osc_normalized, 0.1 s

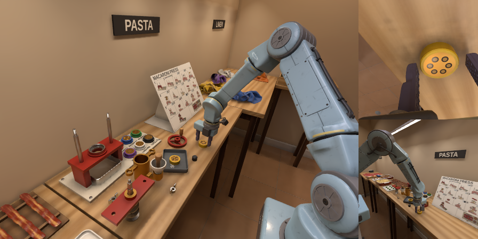R 445 -318 25, 0 0 -100, 98 -22 0, 53. Base. Camera 266 385 528, 38 -79 -48, -88 -46 7

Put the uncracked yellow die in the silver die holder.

[0.010, -0.003, -0.004, 0.000, 0.000, 0.000, -0.48, 0.000, 0.000, 0.000]
